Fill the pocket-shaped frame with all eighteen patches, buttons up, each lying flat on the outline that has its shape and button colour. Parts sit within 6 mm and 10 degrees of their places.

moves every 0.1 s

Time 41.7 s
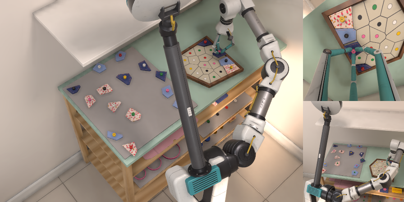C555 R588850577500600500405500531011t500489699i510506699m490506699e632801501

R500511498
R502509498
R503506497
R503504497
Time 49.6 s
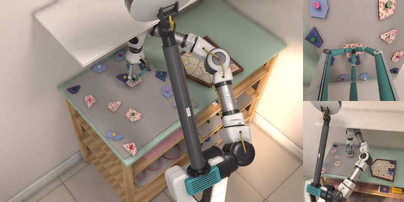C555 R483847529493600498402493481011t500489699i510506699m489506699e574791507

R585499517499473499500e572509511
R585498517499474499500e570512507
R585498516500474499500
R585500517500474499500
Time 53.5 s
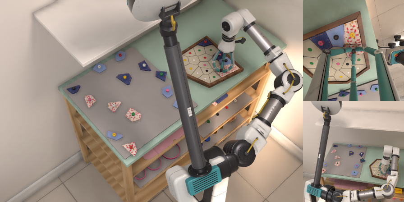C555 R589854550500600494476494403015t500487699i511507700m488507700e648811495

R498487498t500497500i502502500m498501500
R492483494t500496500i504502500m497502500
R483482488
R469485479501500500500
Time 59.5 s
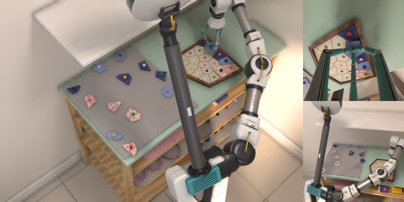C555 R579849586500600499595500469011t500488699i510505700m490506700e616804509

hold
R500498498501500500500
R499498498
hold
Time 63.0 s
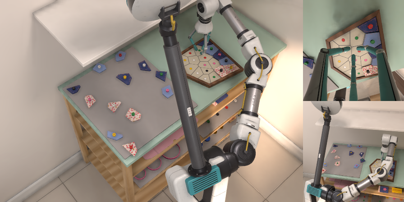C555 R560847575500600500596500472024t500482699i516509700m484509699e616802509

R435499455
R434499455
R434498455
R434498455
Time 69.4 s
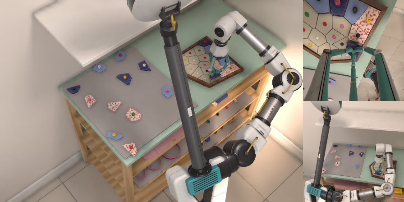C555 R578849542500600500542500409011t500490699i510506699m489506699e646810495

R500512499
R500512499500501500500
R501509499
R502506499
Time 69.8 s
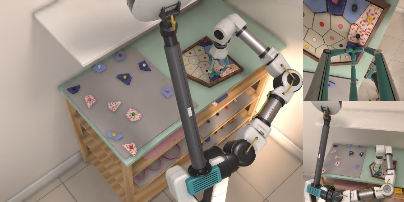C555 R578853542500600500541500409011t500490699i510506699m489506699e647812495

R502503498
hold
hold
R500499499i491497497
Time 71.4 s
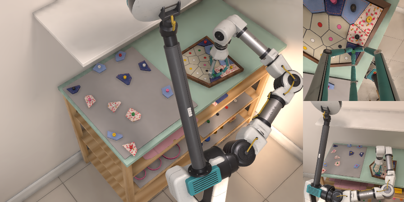C555 R579854542500600500541500409012t500489699i510506699m488506699e648813495

R500499499t500500499i500500499m500500499
Rt500499500i501501500m499501500
R500498499t500498500i502501500m499501500
R500495499t500497500i502501500m498501500
R500490499t500497500i503501500m497501500
R496485497501499500500t500496500i503502500m498502500
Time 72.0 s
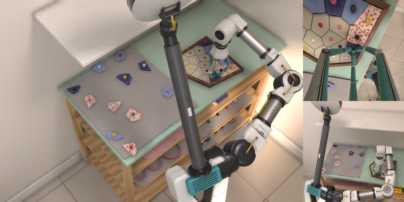C555 R579853542500600500541500409019t500485699i513507699m485508699e648813495

R489481494501496500500i503502500m499501500
R477482489500492500500t500498500e486488506
R464485484500488500500t500499500
R452489479500484500500i501500501m500501501
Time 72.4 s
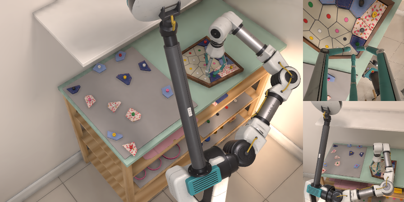C555 R571848539500600500549500413023t500482699i515509699m485509699e644809497

R441494475500480500500
R434496472500478500500
R431498471500476500500e456487518
R430499471500476501500e453487519
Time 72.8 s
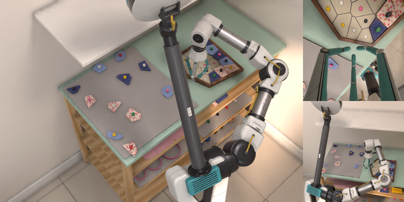C555 R550847531501600500569500428024t500482699i516509700m485509700e632804503

R431499470500476501500e450487517
R433500471500477501500e450491515
R439503474500479500500e452495513
R449505478500483500500e459497510
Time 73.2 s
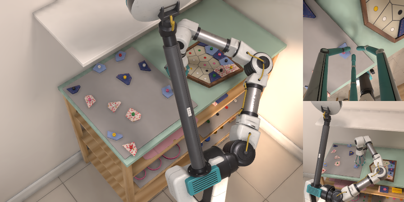C555 R529847522501600500585500448024t500482699i516509700m485509700e615800508

R461507483500487500500
R474506488500491501500
hold
hold
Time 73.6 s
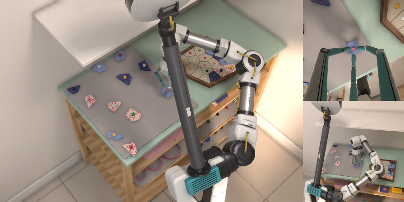C555 R520850519500600500590500456024t500482699i516509700m485509700e606799510

hold
hold
R499507499
R498514499
R498517499
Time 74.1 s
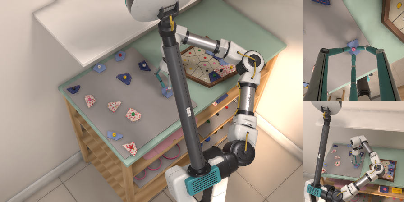C555 R520851519500600500590500457024t500482699i516509700m485509700e606800510

R499513499t500502501i497498500m503498500
R500508499t500504501i495497500m505497500
Rt500504501i495497500m505497500
Rt500506500i495497500m505497500
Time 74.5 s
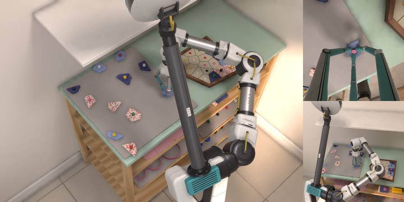C555 R520855519500600500590500457015t500486700i512506700m488507700e607802511

Rt500506500i499500500m501499500
Rt500507499
Rt500504498i494497498m506496498
Rt500507497i488493496m512493496
hold
Ri489494496m511494496
hold
R500497499
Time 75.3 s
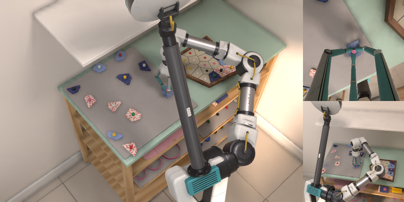C555 R520855519500600500590500457011t500490700i511506700m490506700e607802511

R500491499
R502483500500503500500
R505477502500508500500
R511477507500517500500
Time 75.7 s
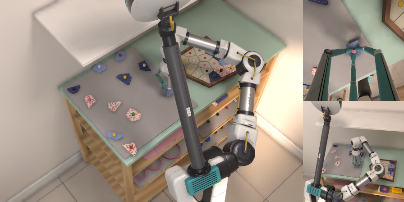C555 R521851519500600500589500454010t500490700i511506700m490506700e607800510

R517481513500526500500
R524487518500536500500i489495496m511496496e518496495
R530492522500544500500e525497493
R534496524500550500500
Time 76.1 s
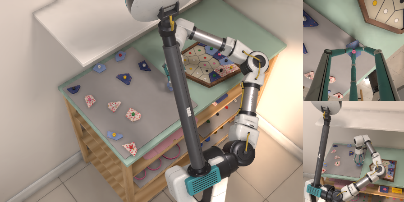C555 R528847525500600500567500426011t500490700i511506700m490506700e612798508

R536498526500552500500
R536499526500553499500
R536499526500553499500
R536498526501553499500
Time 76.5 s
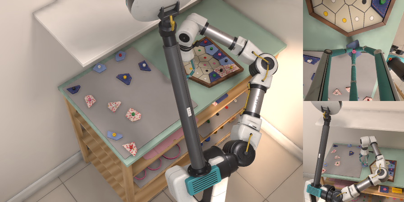C555 R540847533500600500514500401011t500490700i511506700m490506700e621799506

R536499526501553500500e520503493
R536499526501553500500e520503493
R535498526500553500500e519504493
R536498526500553500500e516504494
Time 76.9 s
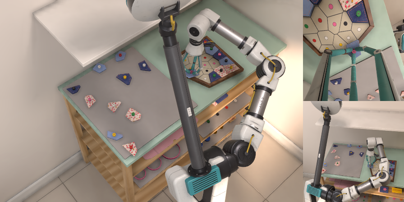C555 R552846542500600500456500410011t500490700i511506700m490506700e628800503

R536499526500554499500e514505495
R536499527500554499500e512503495
R535498525501553499500
R535499526501553500500
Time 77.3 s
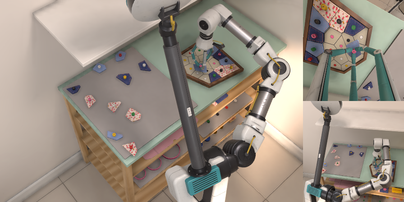C555 R564847551500600500412500452011t500490700i511506700m490506700e633800501

R535499526501553500500
R534499525501551500500
R532501523500547499500
R526503519500539499500
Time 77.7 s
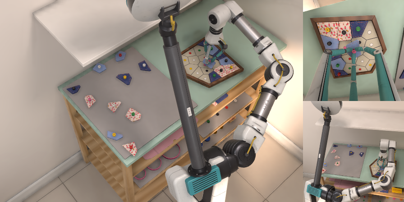C555 R575847560500600500400500508011t500490700i511506700m490506700e636802499

R520504514500530499500e501502500
R513503508501519500500
R506501503501510500500
R502499501
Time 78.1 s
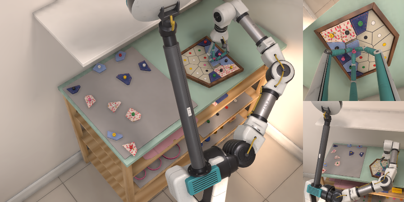C555 R581849564500600500406500535011t500490700i511506700m490506700e637802499

Ri488496496m511496496
hold
R500498498500500500500
R500499498
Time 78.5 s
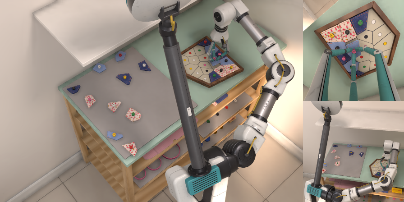C555 R581849564501600500407500536011t500490699i511506700m490507700e637802499

R500503497
R500507497
R500510497
R501511498
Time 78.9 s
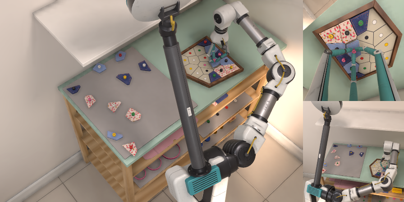C555 R581851564500600500407500536011t500490699i511506700m490507700e638803499

R502509498
R504507498
hold
hold
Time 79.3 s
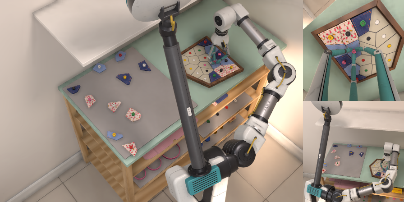C555 R582854563500600500407500536011t500490699i511506700m490507700e639805498

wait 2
Rt500503499i494498498m506498498
Rt500501500i500500501m500500501
R500498499t500499500i501500500m499500500
R500497499t500498500i501501500m499501500
R500493499t500498499i502501499m498501499
R498487498t500497500i502502500m498502500
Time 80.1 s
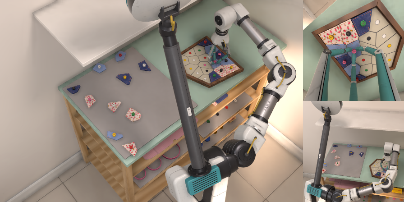C555 R582853564500600500407500536016t500488699i513508700m487508700e639805498

R492483493t500494500i504503500m496502500
R484482486500498500500i503502500m497501500
R472484476500496500500
R460487467500494500500t500499500e490493503
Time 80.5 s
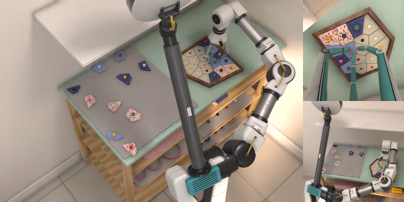C555 R577848559500600500406500534024t500482699i516510700m484509700e638802499

R448492457500492500500i500499500e486492505
R439495450500491500500e481491507
R434498446500490500500e476491509
R432499445499490501500e471489510
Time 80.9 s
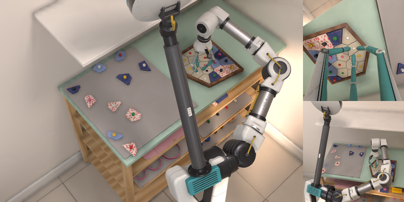C555 R557847544501600501403501524024t500482700i516509700m484509700e632799500

R432499445499490501500e466487510
R432498445499490501500
R433499445500490500500
R433499445500490500500
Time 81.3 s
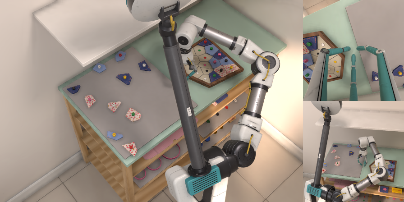C555 R535847527501600500401501513024t500482700i516509700m484509700e620794503

R433498444500490501500
R433498444499490501500e446487506
R432499445499490501500e443478498
R432499445499490501500e441472491
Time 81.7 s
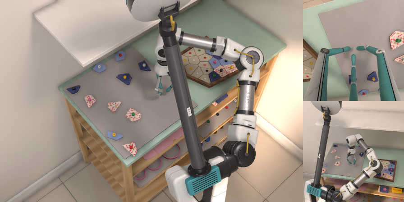C555 R512847509501600500400501501024t500482700i516509700m484509700e602788505

R432499445500490501500e439468484
R434499446500490501500e438473482
R439501450500491501500e440481483
R446504455500492501500e446490486
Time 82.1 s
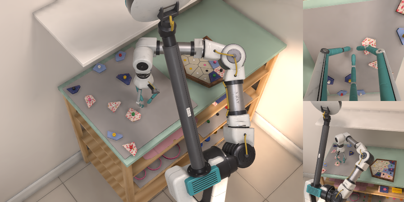C555 R491847492501600500400501490024t500482700i516509700m484509700e582777499

R457507465500494501500e458495489
R469507474500495501500e470498492
R482505484
hold
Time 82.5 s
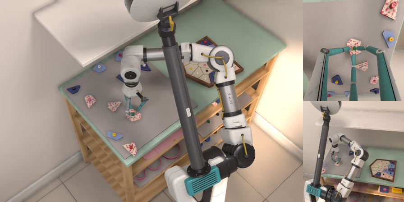C555 R481849485500600500401500485024t500482700i516509700m484509700e570775495

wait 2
R500499499
hold
R500504499
R500512498e499503502
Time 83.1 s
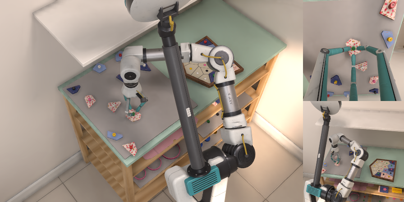C555 R480850484500600500401500485024t500482700i516509700m484509700e569775495

R500517498e498502501
R500516498e498502501
R500510498t500505500i495497500m505497500e498503502
R500506498e499503502
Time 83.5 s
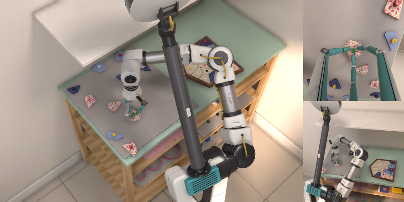C555 R480855484500600500401500485022t500483700i515508700m485509700e569775495

Rt500505500i495497500m505497500
Rt500505500i495497500m505497500
Rt500505500i495497500m501499500
Rt500502499i497499499m503498499
Rt500506497i492496496m509495496
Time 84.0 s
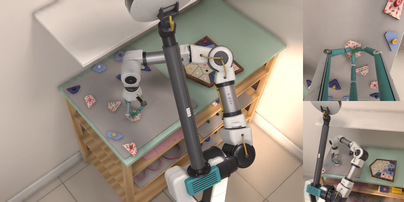C555 R480855484499600500401500485012t500488700i510506700m488507700e569775495

Rt500507497i491495496m512494496
Rm510495496
hold
R500499499
R500494499
R501487501500499500500
